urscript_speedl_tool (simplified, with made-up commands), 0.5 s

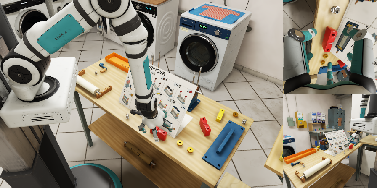R 73 784 636, 23 93 27, 94 -29 20, 115, tips 0 -66 146, 62 -20 147, 39 53 147, -38 53 147, -63 -20 147. Base. Camera 879, 0 67 75, 100 1 0

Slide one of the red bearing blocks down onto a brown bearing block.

speedl(in_tool([-0.003, -0.008, 0.022, 0.00, 0.00, 0.00]), a=5)
rq_move(69)
set_thumb([0.000, 0.000, 0.000])
set_index([0.000, 0.000, 0.000])
set_middle([0.000, 0.000, 0.000])
set_ring([0.000, 0.000, 0.000])
set_little([0.000, 0.000, 0.000])
set_base([0.000, 0.000, 0.000])
